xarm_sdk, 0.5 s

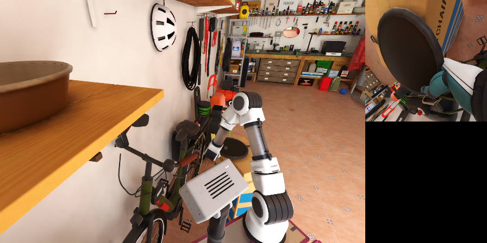R 823 -255 911, 82 -57 5, -10 -23 -97, 2, tips 16 38 124, 21 57 126, 4 53 125, -11 46 120. Camera 22 412 1666, 79 -39 -48, -45 -89 -1
arm.set_servo_cartesian([823.3, -255.2, 911.1, -87.1, -14.3, -125.7])
arm.set_gripper_position(17)
arm.move_thumb(16.1, 38.0, 123.7)
arm.move_index(21.0, 57.0, 125.8)
arm.move_middle(4.1, 52.7, 125.2)
arm.move_ring(-11.3, 46.3, 119.8)

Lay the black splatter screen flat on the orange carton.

arm.set_servo_cartesian([823.2, -255.2, 894.1, -87.1, -14.5, -125.7])
arm.set_gripper_position(0)
arm.move_thumb(9.3, 62.9, 111.7)
arm.move_index(19.5, 35.4, 115.6)
arm.move_middle(4.9, 48.1, 122.2)
arm.move_ring(-11.6, 46.6, 120.0)
